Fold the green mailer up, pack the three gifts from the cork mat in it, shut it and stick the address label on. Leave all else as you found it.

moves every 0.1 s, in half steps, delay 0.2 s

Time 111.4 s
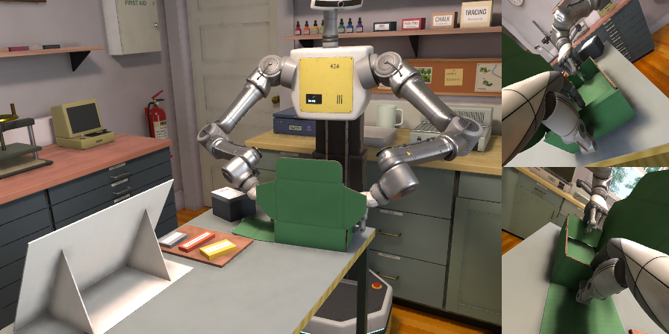C516 R517648583528596492573473438000t519545622i519561624m507549568r489546560e454598682 L564644560475596507590526465022t515477623i517424623m507454581r490457571e664585598

L501502502493498471500t500503499
L496508505489498466500t500501500i500502500m500501496
L496510505487498465500t500494499i500504498m500500497r500499499
L497510503488500468500m500500497r500499498
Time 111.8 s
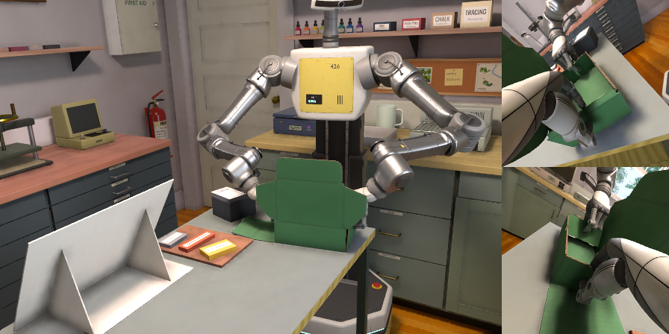C516 R517648583528596492574473438000t519545622i519561624m507549568r489546559e454598682 L566642559488599504592513464016t516471622i517426624m507452583r489458571e663580595

L498510501489500472500t500494499m500500497r500499497
L495508503490500475500t500495499i500503499m500500497
L495508503490500475500t500496500r500500498
L495508503490500476500t500499500i500500501m500500501r500500501
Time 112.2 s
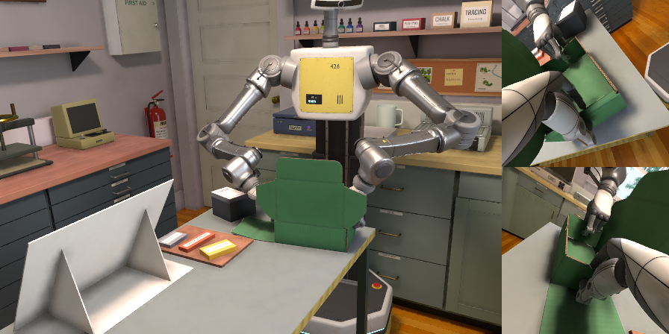C516 R517648583528596492574473438000t519545622i519561624m507549568r489546559e454598682 L567644560514599494592485465012t517469621i518429622m507453578r489456569e658577591

L495508503492500477500t500501500i500498501
L495508503493500479500
L495508503493500479500t500499500i500499501m500500503r500500502
L498508501493500479500t500493499i500505499m500500501r500500501
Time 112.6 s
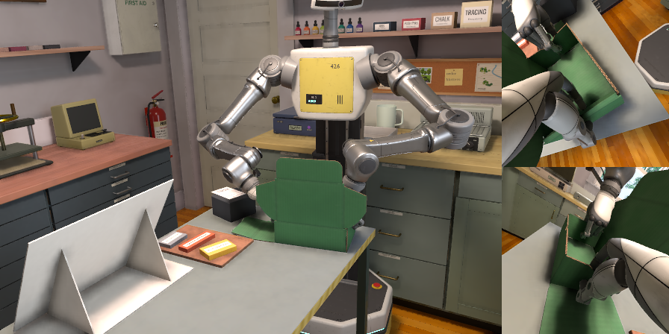C516 R517648583528596492574473438000t519545622i519561624m507549568r489546559e454598682 L567645560529595488589469467012t516469622i518430622m507453577r489456569e651576588

L500506500493502481500t501486497i501511497m500500497r500500498
L502506501492502483500t502479494i503517493r500500497
L502506501492500483500t502479493i503516493r500500497
L500506500495500482500t503474489i504518490m500500497r500500497
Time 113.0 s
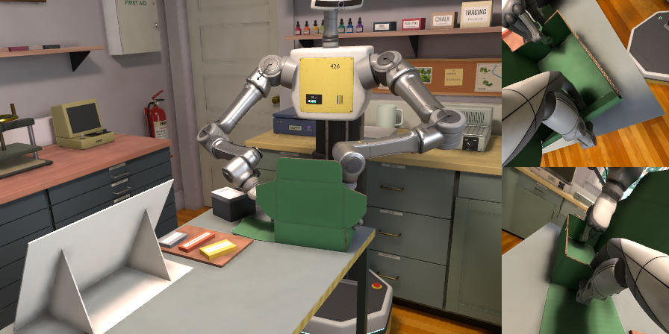C516 R517648583528596492574473438000t519545622i519561624m507549568r489546559e454598682 L567646560544588483582453468011t516469622i518431622m507453578r489456570e645575586

L500504500495500482500t502475489i503516491m500500497r500500497
L500504500493500481500t503473489i504519491m500500497r500499497
L502504501493500481500t503473488i504520490m500500497r500499497
L502504501491500479500t503472488m500500497r500499497
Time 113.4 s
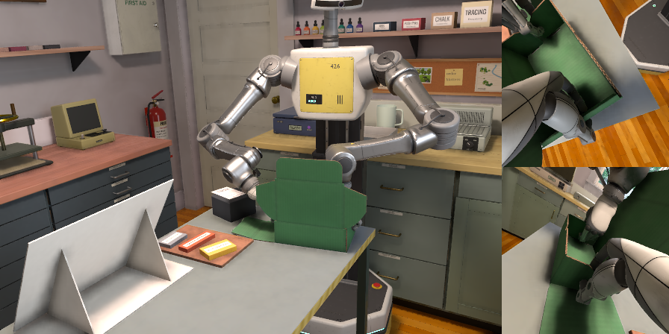C516 R517648583528596492574473438000t519545622i519561624m507549568r489546559e454598682 L568647559555581479576442471003t517464621i519437620m507453574r489456566e640575585

L502506499490500476500t503472487m500500497r500499497
L502504499493500481500t503473487i504519491m500499497
Lt503473488i503518493r500499498
L504504499t503473487m500499499r500499499
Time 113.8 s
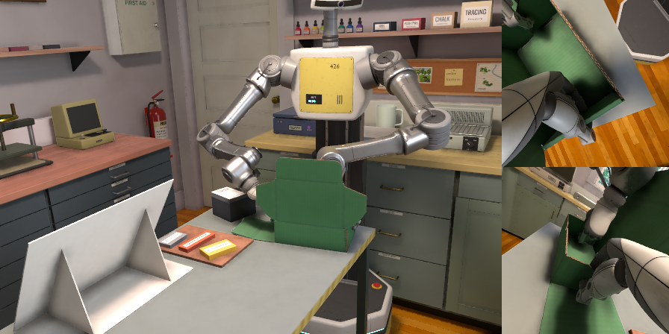C516 R517648583528596492574473438000t519545622i519561624m507549568r489546559e454598683 L568647559565572475567431475004t517465622i519437619m507453570r489455562e634575584

Lt503471486i503519492
Lt503470486i502520492
L506504502500502494500t504470485
L504502501505502505500t504470485
